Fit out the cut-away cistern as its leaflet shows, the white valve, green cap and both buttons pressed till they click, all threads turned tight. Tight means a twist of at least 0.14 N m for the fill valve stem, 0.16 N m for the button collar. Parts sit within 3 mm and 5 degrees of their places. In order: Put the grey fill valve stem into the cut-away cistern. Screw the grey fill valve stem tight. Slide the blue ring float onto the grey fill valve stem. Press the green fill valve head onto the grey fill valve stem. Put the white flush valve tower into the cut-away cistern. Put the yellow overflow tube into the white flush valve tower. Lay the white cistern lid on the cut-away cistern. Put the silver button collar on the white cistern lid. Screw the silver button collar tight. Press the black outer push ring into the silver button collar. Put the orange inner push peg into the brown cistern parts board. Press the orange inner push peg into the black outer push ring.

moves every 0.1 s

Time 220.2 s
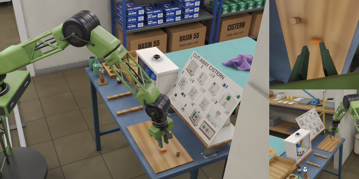C534 R537773533515599504419515443026e446634561

R501498500504535504500
R500498501504535504500
R500498500503535504500
R500498500503535504500
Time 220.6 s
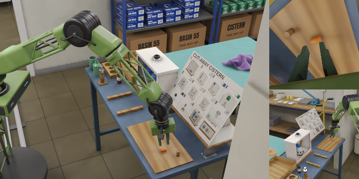C534 R537772533512599503402512487026e447634562

R501498500503535504500
R501498500502535504503
R501498500502535504500
R501498500502535503500
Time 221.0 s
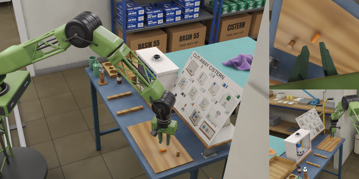C534 R537771533506600502411505546026e448636563

R501498500501535503500
R501497501500535503500
R502497501500535503500
R503497501500534503500
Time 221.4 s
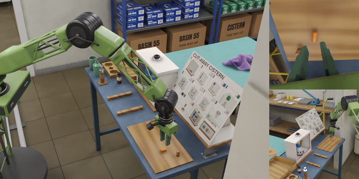C534 R538770533502600500447501585029e449637564

R506502502500529503500
R507506503500521502500
R506505502500511501500
R502502501500504500500
